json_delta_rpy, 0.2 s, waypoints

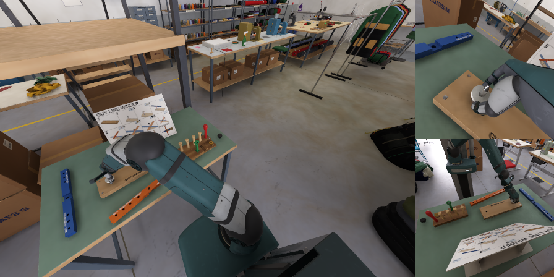R 565 467 57, -9 24 -97, 93 37 0, 22, tips 15 21 124, 15 72 125, 6 45 63. Base. Head -25 47. Camera 12 139 753, 62 -30 -73, -43 -90 0

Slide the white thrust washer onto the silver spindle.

{"arm": {"position": {"x": -0.1, "y": 0.1, "z": -1.5}, "grip": 0.07, "thumb": {"thumb_x": 1.1, "thumb_y": 9.9, "thumb_z": -1.9}, "index": {"index_x": 1.0, "index_y": -9.4, "index_z": -1.7}, "middle": {"middle_x": 0.0, "middle_y": -0.5, "middle_z": 0.6}}, "head": {"pan": 0.1, "tilt": 0.0}}
